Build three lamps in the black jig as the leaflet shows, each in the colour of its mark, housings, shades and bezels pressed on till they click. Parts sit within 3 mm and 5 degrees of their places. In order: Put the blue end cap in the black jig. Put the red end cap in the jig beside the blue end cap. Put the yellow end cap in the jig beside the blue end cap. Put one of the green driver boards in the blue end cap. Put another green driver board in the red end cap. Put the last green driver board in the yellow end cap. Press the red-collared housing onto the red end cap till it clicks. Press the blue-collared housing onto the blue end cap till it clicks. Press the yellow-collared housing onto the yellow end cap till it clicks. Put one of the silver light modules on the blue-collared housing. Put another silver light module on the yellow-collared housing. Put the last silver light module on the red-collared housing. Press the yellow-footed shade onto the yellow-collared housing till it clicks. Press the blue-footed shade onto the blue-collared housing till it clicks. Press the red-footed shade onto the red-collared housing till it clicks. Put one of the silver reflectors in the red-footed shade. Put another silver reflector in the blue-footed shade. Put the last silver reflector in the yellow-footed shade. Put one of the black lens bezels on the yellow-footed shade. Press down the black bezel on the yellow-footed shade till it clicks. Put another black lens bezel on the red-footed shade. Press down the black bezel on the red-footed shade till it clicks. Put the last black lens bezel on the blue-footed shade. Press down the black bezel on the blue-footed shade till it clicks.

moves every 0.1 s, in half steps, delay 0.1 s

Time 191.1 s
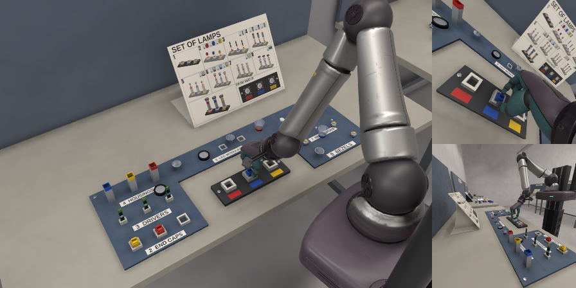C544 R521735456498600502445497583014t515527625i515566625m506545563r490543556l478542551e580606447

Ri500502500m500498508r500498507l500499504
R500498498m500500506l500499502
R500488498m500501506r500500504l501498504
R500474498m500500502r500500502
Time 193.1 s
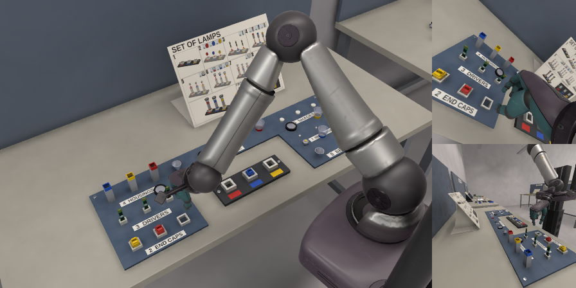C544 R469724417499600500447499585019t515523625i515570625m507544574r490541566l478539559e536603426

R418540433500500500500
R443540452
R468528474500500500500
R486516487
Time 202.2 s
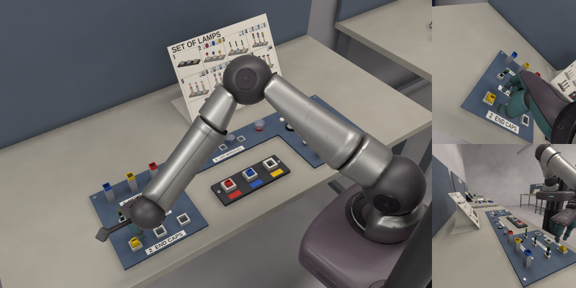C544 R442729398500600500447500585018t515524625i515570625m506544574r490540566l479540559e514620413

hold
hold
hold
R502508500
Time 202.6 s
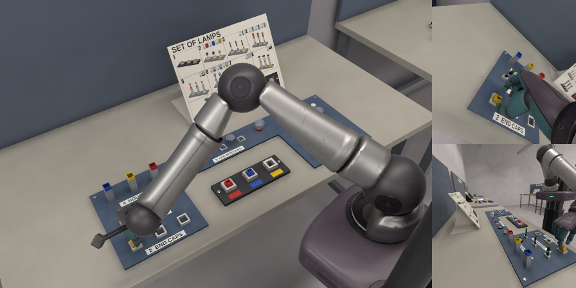C544 R439732396500600500447500585018t515524625i515570625m506544574r490540566l479540559e512622412

R502520500
R502528502
R502528500t500505500i500495500
R502520500
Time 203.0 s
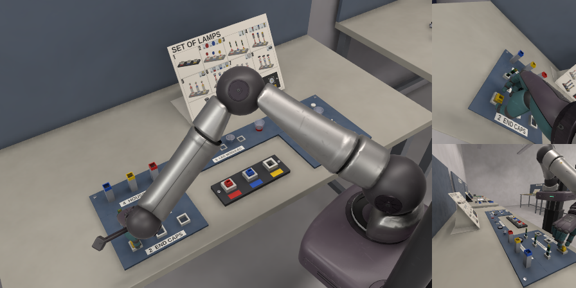C544 R439735396500600500446500584018t515524625i515570625m506544574r490540566l479540559e511624411

R502512500t500505500i500495500
R502504500t500505500i500495500
Rt500504500i500495500
Rt500502500i500495500
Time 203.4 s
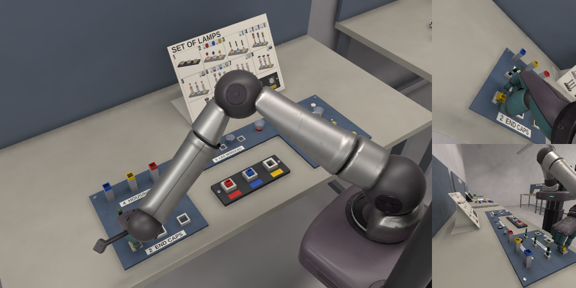C544 R439737396500600500447500584009t515530625i515564626m506544574r490540566l479540559e510626411

Rt500502499i500498499
Rt500507498i501494498m500500498r500500499l500500499
Rt500510497i501491497m500500497r500500497l500500497
hold
Rm500500497r500500497
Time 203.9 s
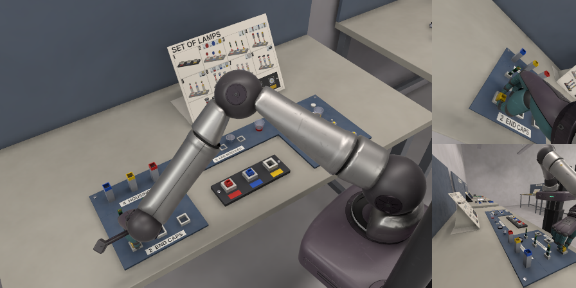C544 R439737396500600500447500584007t515531624i515562625m507544572r490540564l479540557e510626411

Rt501509498m500500497r500500497l501501498
R504488501m500500497l501501498
R504474501m500500497r500500497l501501498
R504446501m500500497r500501497l500500498
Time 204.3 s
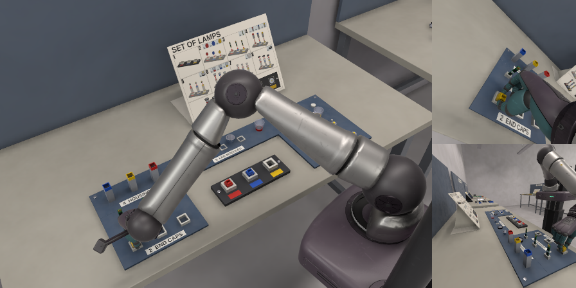C544 R439737396500600500446500584007t515531624i515562625m507544569r490540561l479540555e510626411

R511424506e527454511
R540420527m500500497r500501497l500500498e546438526
R574430551e566428542
R603448572m500500497r500501498l500501498e579424550
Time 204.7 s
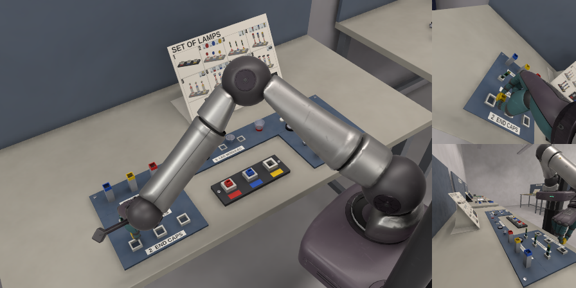C544 R441726398500600500447500585007t515531624i515562625m507544566r490541558l479541552e514619413

R618464581e585428549
R624476584500500500500e588434545
R625484586m500501499r499501499e590440542
R627490587e591446538
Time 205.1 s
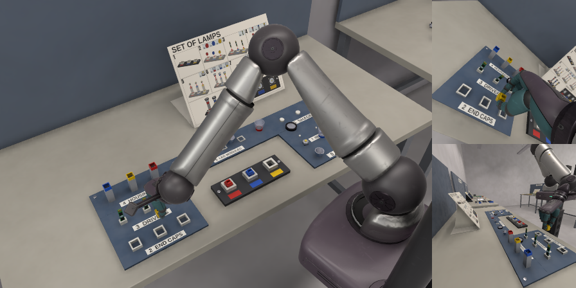C544 R459721411499600500446500584007t515531624i515562625m507544563r490542556l478541551e528607420

R627492587e592450534
R630496585500500500500e592454530
R628496585e595460528
R628500585
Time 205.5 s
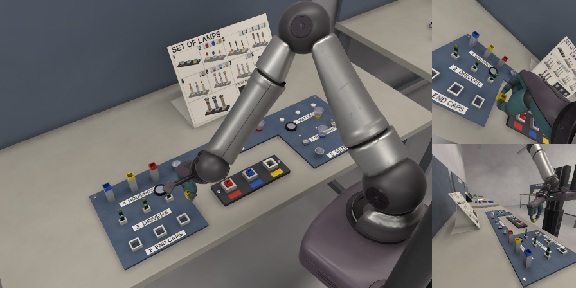C544 R478719425499600500446499584008t515531624i515562625m507545563r489542556l478542551e542598426

R627502587
R627504587
R627506587
R628508585
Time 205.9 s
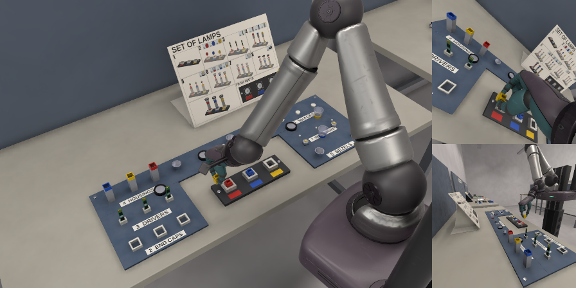C544 R498720438499600500446499584008t515531624i515562625m507545563r489542556l478542551e557593430

R626512584
R626516584
R626520584
R622528582e634534537
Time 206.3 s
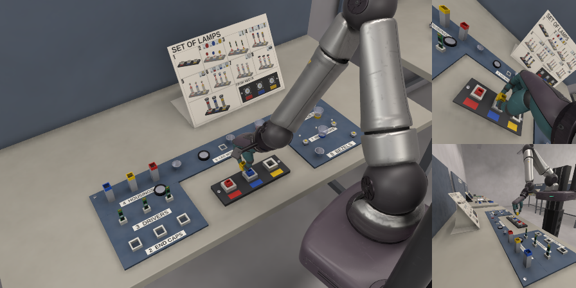C544 R515722450499600500446499584008t515531624i515562625m507545563r489542556l478542551e574592434

R617534577502500502500e647554541
R593540563e639570544
R567540546e611568537
R538530525e571552526
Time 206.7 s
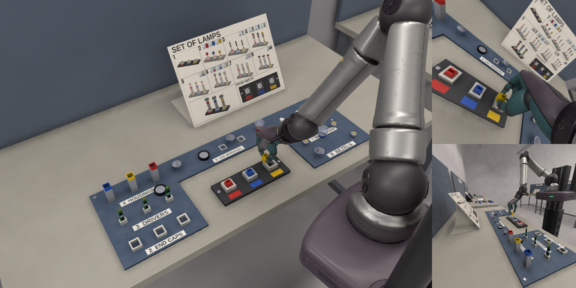C544 R535728464499600500446499584008t515531624i515562625m507545563r489542556l478542551e595599440

Re536530514
hold
hold
hold
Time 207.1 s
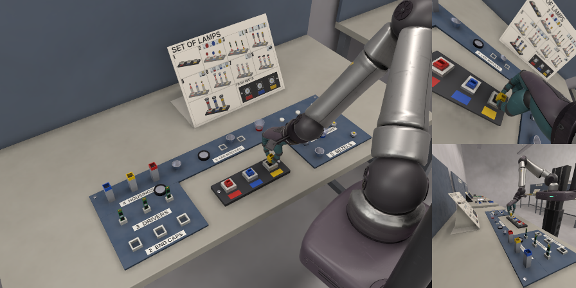C544 R538731466498600501446499584008t515531624i515562625m507545563r489542556l478542551e604605444

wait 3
R498500498
hold
hold
R500498498
hold
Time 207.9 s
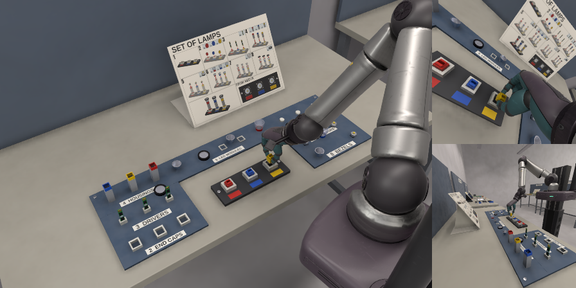C544 R538731466498600501446499584008t515531624i515562625m507545563r489542556l478542551e604606444

hold
R500500498
R500506498e511514506
R502510498e519524509
R502512498e525528510
R503510496e521526510
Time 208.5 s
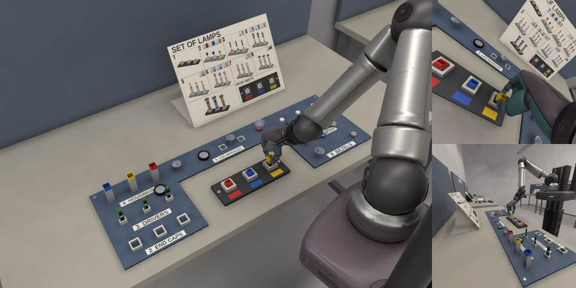C544 R538732466498600501446498584008t515531624i515562625m507545563r489542556l478542551e605607445

R502510498e515522509
R500510498e507518509
R500510498
R500508498
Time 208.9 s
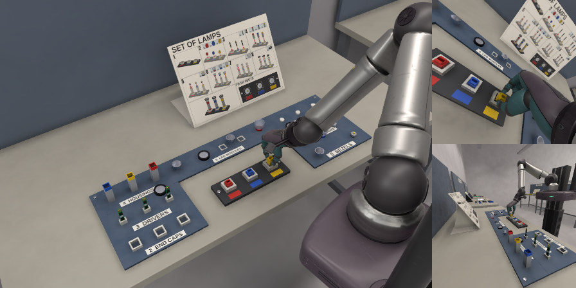C544 R538733466498600501446499584008t515531624i515562625m507545563r489542556l478542551e608611446

hold
hold
hold
Rt501507498i501494498
Rt500502500i500498500
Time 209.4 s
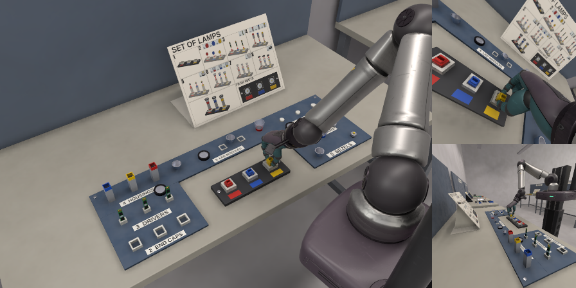C544 R538734466498600501446499584008t515531624i515562625m507545563r489542556l478542551e608612447

Rt500499500i500501500
Rt500497500i500503500
Rt500495500i500505500
Rt500493500i500507500m500498503r500500503l500499504
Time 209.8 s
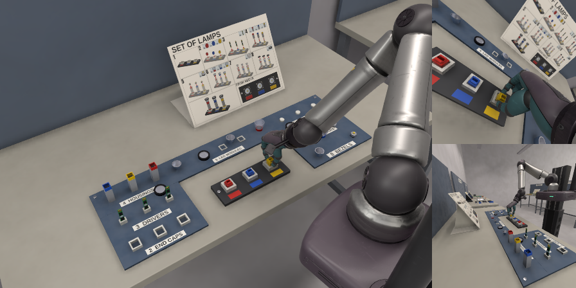C544 R538734466498600501446499584011t515529625i515565625m507545563r489542556l478542551e608612447

Rt500495500i500504500m500499506r500499504l500499503
Ri500502500r500498507l501498506
Rm499500506r500499504l500500503
Rm499500506r500500504l500500503
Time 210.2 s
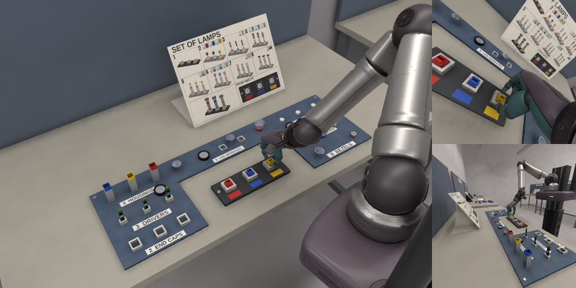C544 R538734466498600501446499584018t515524625i515570625m507544568r490541561l478540556e608612447

Rm500500502r500500502l500500502
R500488498m500500502r500500502
R501474496m500500502r500500502e509484485
R495448495l501500501e509462471
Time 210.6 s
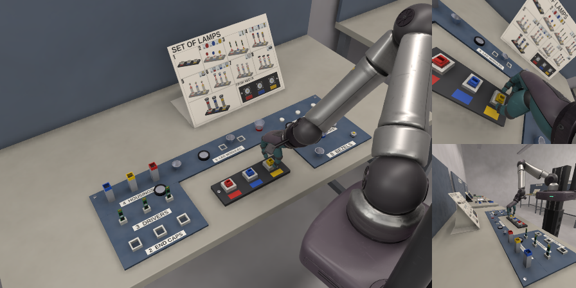C544 R538734466498600501446499584019t515523625i515570626m506544572r490541564l478540558e608612447

R485428491t500506500i500495500r500499502l501499501e495438457
R455420480e457424456
R421424466t500506500i500494500e421424464
R390438453t500504499i500496499r500500499
